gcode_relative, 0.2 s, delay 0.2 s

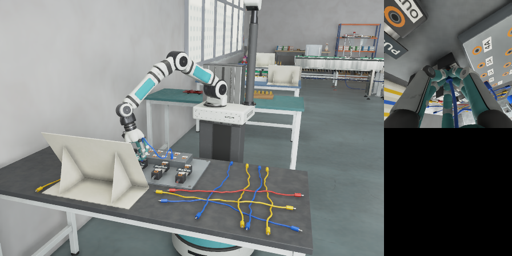R 643 -174 887, -5 32 -95, -20 93 32, 9, tips 0 -11 144, 13 -3 146, 8 11 146, -8 9 146, -10 -3 145. Base. Camera 1922 688 1499, -87 -40 -29, -42 91 1

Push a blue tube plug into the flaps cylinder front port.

G91 G1 X-0.2 Y-0.2 Z0.7 A0.0 B0.0 C0.0 S17.0
